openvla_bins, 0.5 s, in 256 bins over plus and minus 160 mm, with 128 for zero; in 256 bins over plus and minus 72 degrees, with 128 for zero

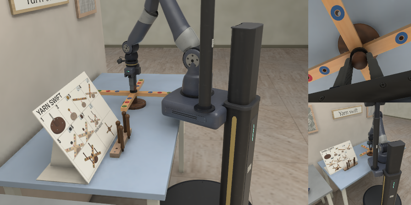R -115 -86 1641, 4 92 40, 30 -39 87, 31. Base. Camera 670, -4 -92 -39

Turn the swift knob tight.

128 128 128 125 46 93 97 128 128 128
